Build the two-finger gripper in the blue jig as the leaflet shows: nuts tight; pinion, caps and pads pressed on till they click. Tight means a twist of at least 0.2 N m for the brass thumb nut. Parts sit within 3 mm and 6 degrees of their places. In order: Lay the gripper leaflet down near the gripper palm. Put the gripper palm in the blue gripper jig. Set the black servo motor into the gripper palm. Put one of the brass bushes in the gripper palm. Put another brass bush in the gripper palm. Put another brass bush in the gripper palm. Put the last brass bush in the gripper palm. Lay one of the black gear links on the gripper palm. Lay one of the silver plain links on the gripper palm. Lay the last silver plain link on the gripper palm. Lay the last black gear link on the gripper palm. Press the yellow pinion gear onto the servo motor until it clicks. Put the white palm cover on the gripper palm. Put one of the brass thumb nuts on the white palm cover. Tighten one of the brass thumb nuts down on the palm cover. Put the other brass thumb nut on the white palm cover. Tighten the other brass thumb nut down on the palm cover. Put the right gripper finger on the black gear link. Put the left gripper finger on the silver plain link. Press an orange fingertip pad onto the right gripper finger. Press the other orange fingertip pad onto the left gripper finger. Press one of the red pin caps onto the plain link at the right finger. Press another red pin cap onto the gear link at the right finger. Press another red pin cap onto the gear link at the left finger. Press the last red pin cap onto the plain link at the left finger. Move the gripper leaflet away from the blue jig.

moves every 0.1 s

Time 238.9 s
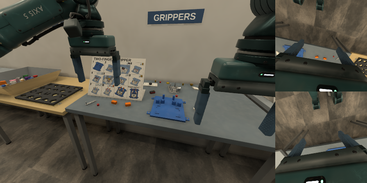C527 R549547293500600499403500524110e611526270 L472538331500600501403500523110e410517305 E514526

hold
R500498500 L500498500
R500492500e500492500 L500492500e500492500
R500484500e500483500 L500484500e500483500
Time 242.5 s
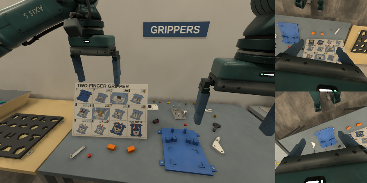C527 R549547293500600499403500524110e612525268 L472538331500600501403500523110e411516301 E514526

B544537481
B543536482
B541534483
B538532485
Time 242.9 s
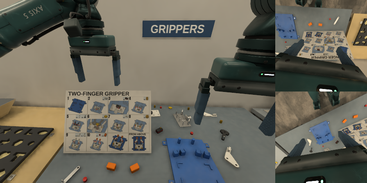C527 R549547293500600499403501524110e612525268 L472538331500600500403500523110e411516302 E514526

B535530485
B532528486
B529525488
B525522490
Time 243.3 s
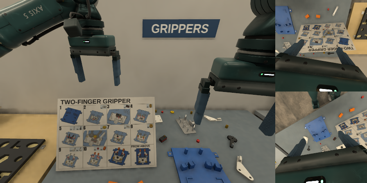C527 R549547293500600499403501524110e612525269 L472538331500600500403500523110e411516303 E514526

B521517491
B517514493
B512510495
B507507497
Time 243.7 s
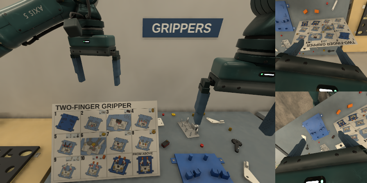C527 R549547293500600499403501524110e611525270 L472538331500600500403500523110e410516304 E514526

hold
hold
hold
hold
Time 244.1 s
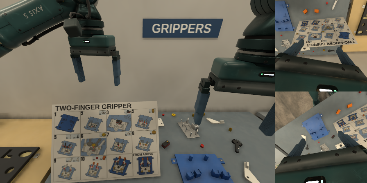C527 R549547293500600499403500524110e611525270 L472538331500600501403500523110e410516305 E514526

hold
E498500
E482503
E453508
E418513
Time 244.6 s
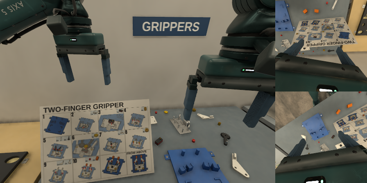C528 R541546298500600499401500514110e606525282 L461538328500600501401500513110e402516294 E508527

E391518
E376520
E380520
E401516
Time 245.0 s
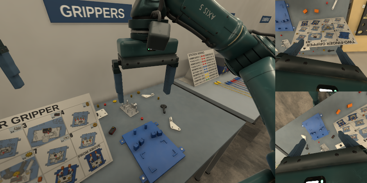C533 R502544308501600500407500464110e566523325 L418536295500600501407500463110e382514238 E479532

E435511
hold
hold
hold
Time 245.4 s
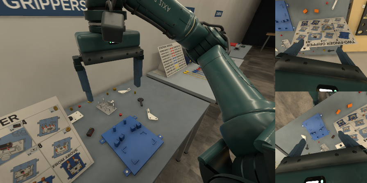C534 R489544307501600500414500449110e549522334 L407535281500600501414500448110e382514218 E470534

hold
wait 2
R494505503496506501460e504500500
R488512508492513502460e508498499
R479520514486521502460e510500500
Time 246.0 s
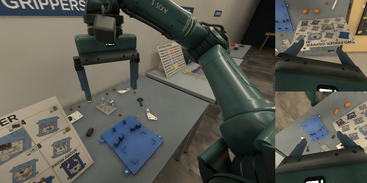C534 R486546309499600494410497457098e551522335 L407535280500600501415500448110e382514218 E469534

R472526518481528502460e504510503
R468530520478532500460e497520506
R467532521476533498460
R466531521475533496462
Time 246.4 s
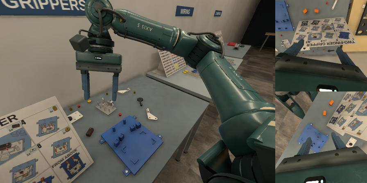C534 R473558317491593465400491503062e550529336 L407535280500600501415500448110e382513218 E469534

R466530520475531494500
R466531521474530490500
R466531520473528488500
R465532516473526487500
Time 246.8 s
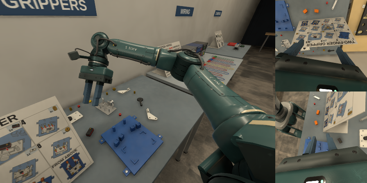C534 R461569325482579442409510541033e540541338 L407535280500600501415500448110e382513218 E469534

R464534509473523486500
R466538496477518487500
R470538485482513489500
R479529481490508494500
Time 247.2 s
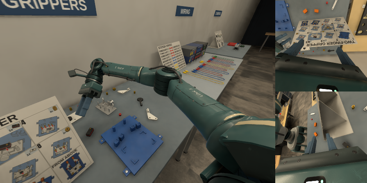C534 R445586325475557422432547556033e526553335 L407535280500600501415500448110e382513218 E469534

R488518483496503497500
R495508490
R498502496
hold
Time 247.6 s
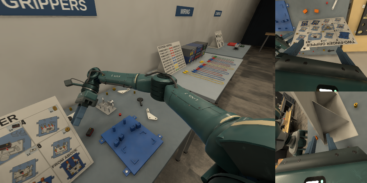C534 R442590321474555420435551556033e524557334 L407535280500600501415500448110e382513218 E469534

hold
hold
hold
R498506493
R496511485500501500500
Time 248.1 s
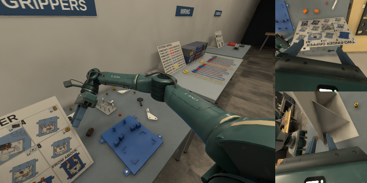C534 R441591320474555421435551556033e524557334 L407535280500600501415500448110e382513218 E469534

R495516479
R495517477
R495516479499500501500
R496512484
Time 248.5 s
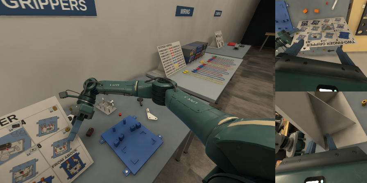C534 R439599310473554420435551556033e525561334 L407535280500600501415500448110e382513218 E469534

R498507490
hold
R500500500
R500500501500500500466
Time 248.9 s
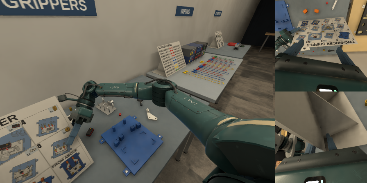C534 R439600308473554420435551556033e525562334 L407535280500600501415500448110e382513218 E469534

hold
hold
hold
hold
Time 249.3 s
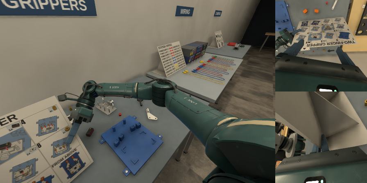C534 R439600308473554420435551556003e525562334 L407535280500600501415500448110e382513218 E469534

hold
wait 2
R500499500
R500491500
R500479500
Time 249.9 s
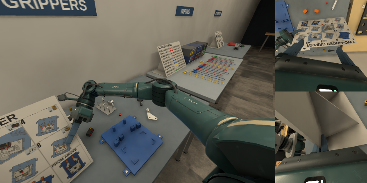C534 R439599308473554420435551557003e526562334 L407535280500600501415500448110e382513218 E469534

R500467500
R501461500
R505463503499502501500
R511470507500504500500
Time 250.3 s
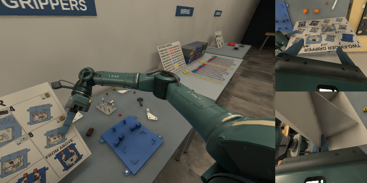C534 R440584309473556422437551558003e527554335 L407535280500600501415500448110e382513218 E469534

R525483515502507498500
R537494523504510496500
R544499527505513495500e552487507
R545500527505513496500
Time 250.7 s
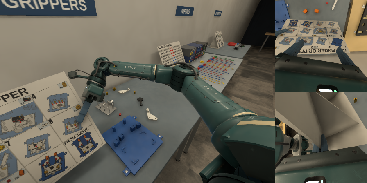C534 R454580317467564431450550570003e545548339 L407535280500600501415500448110e382513218 E469534

R545500527504513496500
R545501528504514496500
R544501528504514497500
R546502529504515496500
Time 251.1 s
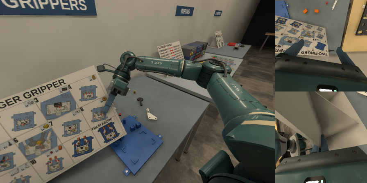C534 R473580329456570443468547582003e567546336 L407535280500600501415500448110e382513218 E469534

R546502529504515494500
R546503529504516494500e540491483
R546503529505516494500e538491481
R546503530506517494500e535496480
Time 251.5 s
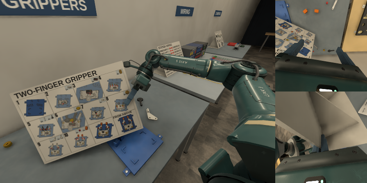C534 R492581341446572456488545588003e587545329 L407535280500600501415500448110e382514218 E469534

R546503530506516495500
R546503530505517496500
R546502530505517496500
R546502530504517496500
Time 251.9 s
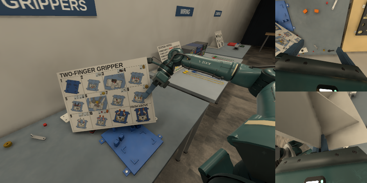C534 R511581353438574473510541591003e601546318 L407535280500600501415500448110e382514218 E469534

R546503530503517497500
R547502529501518499500
R547501530501518500500
R545500529500517502500
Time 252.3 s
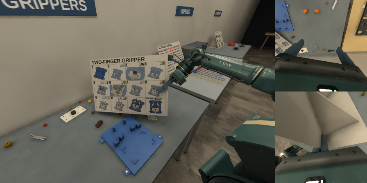C534 R531581366433573492531538587003e610547309 L407535280500600501415500448110e382514218 E469534

R544499529500516503500
R545498530501516505500
R546498530501517506500
R545498529500516507500
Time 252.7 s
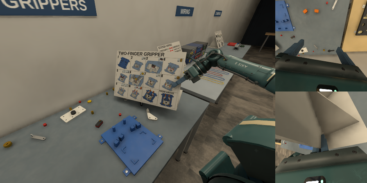C534 R550581378428569508548541578003e614547303 L407535280500600501415500448110e382514218 E469534

R545497528500514508500
R545496529501514509500
R545497529501514510500
R542500527501512509500
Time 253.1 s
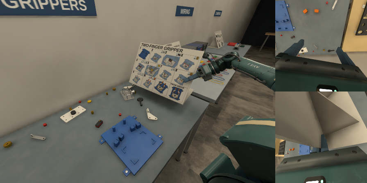C534 R570580390423560523558548566003e614548303 L407535280500600501415500448110e382514218 E469534

R531509520501509507500
R518519512501506505500
R507527505
R502531502
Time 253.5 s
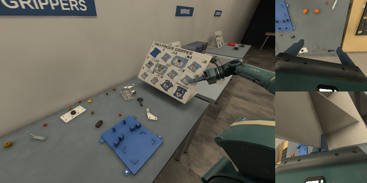C534 R579588397422554531560553560003e611549306 L407535280500600501415500448110e382514218 E469534

R500529500
R500522500
R499511499
hold
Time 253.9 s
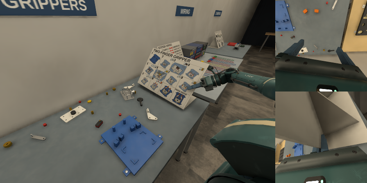C534 R579598397422555530560552560003e610550308 L407535280500600501415500448110e382514218 E469534

R500499500
R500498500502500501500
hold
R500499500503500501500
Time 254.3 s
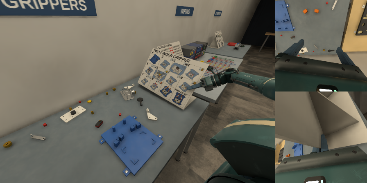C534 R579598397422555531560552560003e610550308 L407535280500600501415500448110e382514218 E469534

hold
hold
hold
R499499501499498500500
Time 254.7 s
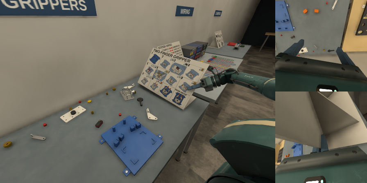C534 R580598397422555531561551561003e610550308 L407535280500600501415500448110e382514218 E469534

R499500501497496499500
R499501502
R500501501
R500502500
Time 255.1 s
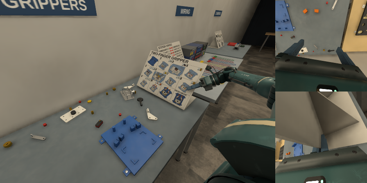C534 R579599397422557526559552561003e608551311 L407535280500600500415500448110e382514218 E469534

R500503499
R500504500
R500505500
R500499500
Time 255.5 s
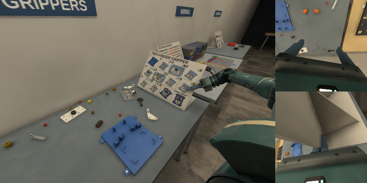C534 R580600398423558528560551562003e608551311 L407535280500600501415500448110e382514218 E469534

R500498499500500502500
hold
hold
R499499500
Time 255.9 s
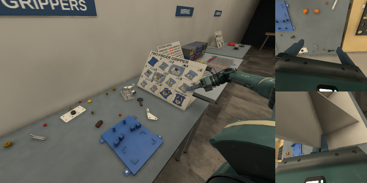C534 R580599397423558527560551561003e608551311 L407535280500600501415500448110e382514218 E469534

hold
R500499500499500501527
R500499500
hold
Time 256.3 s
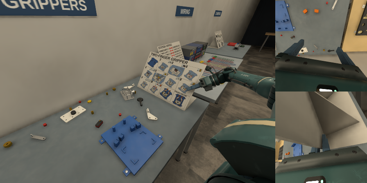C534 R579599397423558526560552561013e608551311 L407535280500600501415500448110e382514218 E469534

hold
hold
hold
R503498499
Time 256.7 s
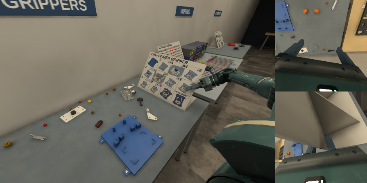C534 R579599397422557527560552561030e608551311 L407535280500600501415500448110e382514218 E469534

R510493496
R518486494
R524481491
R526479489
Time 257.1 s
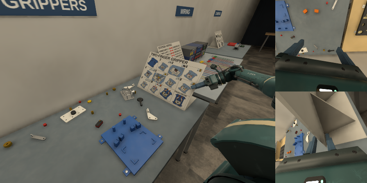C534 R586594395423557527560552561030e610550309 L407535280500600501415500448110e382514218 E469534

R523477487
R514474483500499499500
R500467474
R486465467499500497500
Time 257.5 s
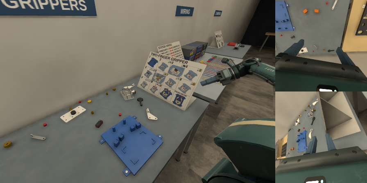C534 R592583387423558526560552561030e616547300 L407535280500600500415500448110e382514218 E469534

R472468464497500494500
R461475467496500491500
R453486473495500488500
R448493477494499486500e501498497
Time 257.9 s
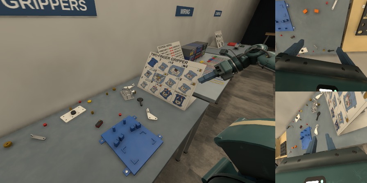C534 R577572373432569523567546558030e622544287 L407535280500600500415500448110e382514218 E469534

R446497478494499485500
R446497479495500485500
R446497478494500485500
R447496479494500486500
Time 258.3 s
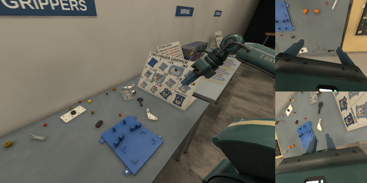C534 R554571363450585516576534556030e619544293 L407535280500600501415500448110e382514218 E469534

R447496479494500486500
R446496478494500485500
R446495479495500485500
R447495479495500486540e451503553
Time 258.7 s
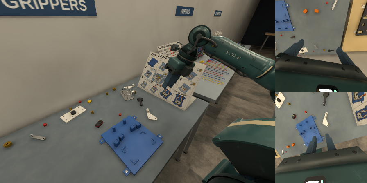C534 R531569354470595509582521554030e606548313 L407535280500600501415500448110e382513218 E469534

R446495478494500485500e443498550 Le500498499
R448495479494500485500e438491543 Le501499499
R449495480495500486500e440481533
R455495482496500488500e448474522
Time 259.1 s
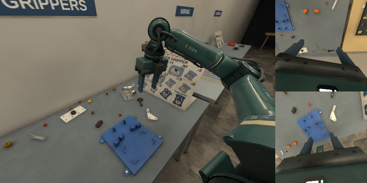C534 R509567345492600501585506552061e580543332 L407535280500600500415500448110e382513217 E469534

R467496486497500491500e462476512
R481498491498500495500e478483505
R492499497e491494502
Re497500501
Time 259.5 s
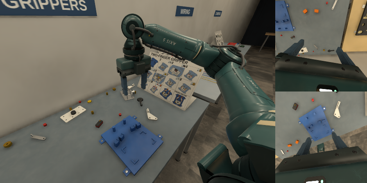C534 R500566341501600499585500552070e569536335 L407535280500600501415500448110e382513218 E469534

hold
hold
hold
B501497501
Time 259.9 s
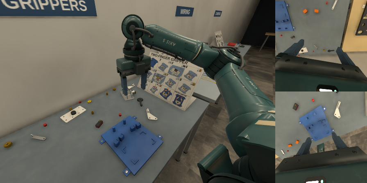C534 R499566341501600499585500552070e569537335 L407535280500600501415500448110e382513218 E469534

B501493503
B502489505
R501500500 B503485507
B504481509
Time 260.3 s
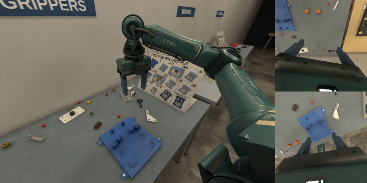C534 R500566341501600499585500552070e569537334 L407535280500600501415500448110e381513217 E469534

B504478510
B505474512
B506471513
B506469514
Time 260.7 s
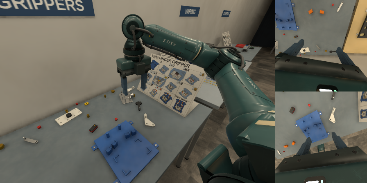C534 R500566341500600499585500552070e568537334 L407535280500600501415500448110e381513217 E469534

B507467515
B507465517
B507463517
B508462517
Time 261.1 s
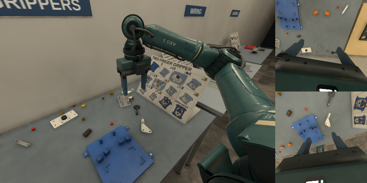C534 R500566341501600499585500552070e568537333 L407535280500600501415500448110e381513217 E469534

B508461518
B508461518
B508461518
B508463517
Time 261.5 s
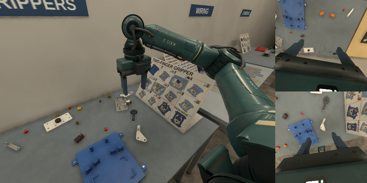C534 R499566341500600499585500552070e568537333 L407535280500600501415500448110e380513217 E469534

B507464517
B507464516
B507466515
B506469514
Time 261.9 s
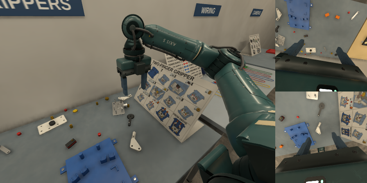C534 R499566341500600499585500552070e568537334 L407535280500600501415500448110e381513217 E469534

B506472514
B505474512
B504477510
B504481508
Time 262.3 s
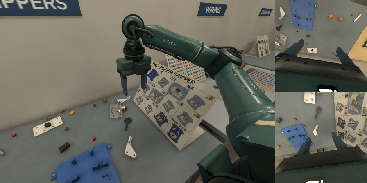C534 R499566341500600498585500552070e568537334 L407535280500600500415500448110e381513217 E469534

B503485507
B502489506
B501493504
hold
